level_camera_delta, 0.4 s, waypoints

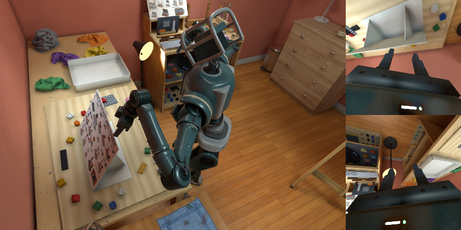R 108 749 1385, -40 88 27, -57 0 -82, 50. L -174 704 607, -46 88 5, -10 0 -99, 50. Base. Camera 1037, 5 71 71, 100 -7 0

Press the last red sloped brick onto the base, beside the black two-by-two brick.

R500500500 L483504487500483498500
